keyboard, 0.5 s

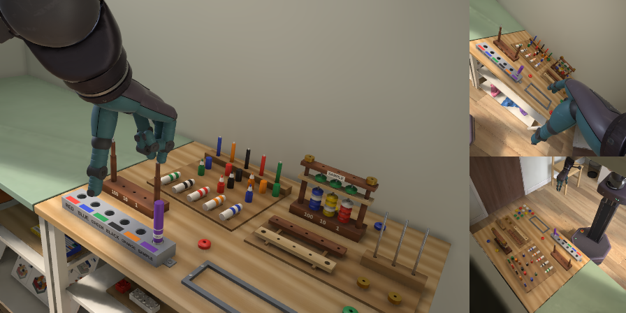R -110 242 454, 0 100 0, 44 0 90, 96, tips 15 -12 123, 23 106 124, 6 106 125, -10 40 66, -21 39 60. Base. Camera 616, 5 42 91, 99 -11 0

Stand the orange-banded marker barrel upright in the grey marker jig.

> f1 w4 B 112 5 -6.3
